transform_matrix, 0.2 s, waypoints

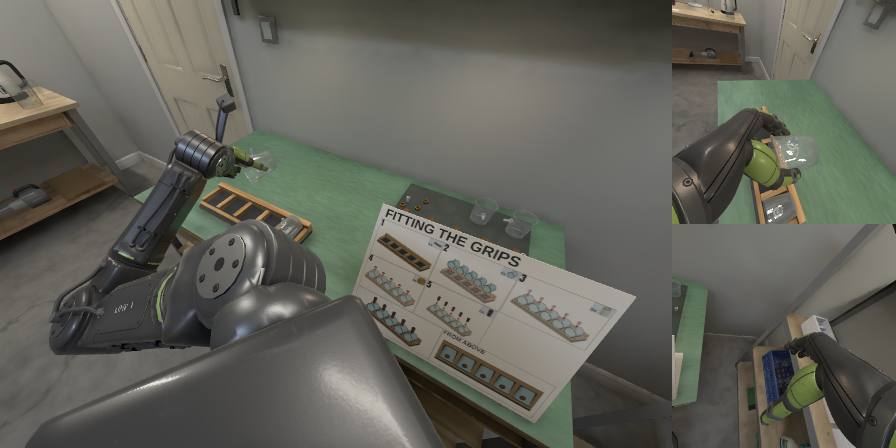R 504 -190 506, 0 0 -100, 100 0 0, 96, tips 15 -12 123, 21 106 124, 4 106 125, -13 107 122, -28 104 102. L 82 672 260, 66 31 -68, 50 -86 10, 52, tips 15 -12 125, 24 -78 125, 6 -81 126, -10 -43 56, -22 -42 51. Base. Head 66 46. Camera 52 75 615, 28 63 -72, 91 -41 0
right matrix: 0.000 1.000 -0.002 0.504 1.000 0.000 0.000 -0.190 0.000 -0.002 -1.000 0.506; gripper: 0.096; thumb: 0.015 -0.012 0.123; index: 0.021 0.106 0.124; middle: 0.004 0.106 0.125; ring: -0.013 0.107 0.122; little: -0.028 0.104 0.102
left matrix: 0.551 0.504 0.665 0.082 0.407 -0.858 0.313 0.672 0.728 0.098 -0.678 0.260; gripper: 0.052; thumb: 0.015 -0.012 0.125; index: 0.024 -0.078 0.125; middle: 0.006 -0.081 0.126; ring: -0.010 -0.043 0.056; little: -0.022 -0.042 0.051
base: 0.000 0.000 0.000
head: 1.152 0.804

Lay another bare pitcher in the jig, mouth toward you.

right matrix: 0.000 1.000 -0.001 0.505 1.000 0.000 0.000 -0.189 0.000 -0.001 -1.000 0.506
left matrix: 0.521 0.547 0.656 0.069 0.432 -0.831 0.350 0.670 0.736 0.101 -0.669 0.262; gripper: 0.037; thumb: 0.018 -0.048 0.116; index: 0.022 -0.061 0.122; middle: 0.006 -0.062 0.121; ring: -0.011 -0.043 0.056
head: 1.150 0.803
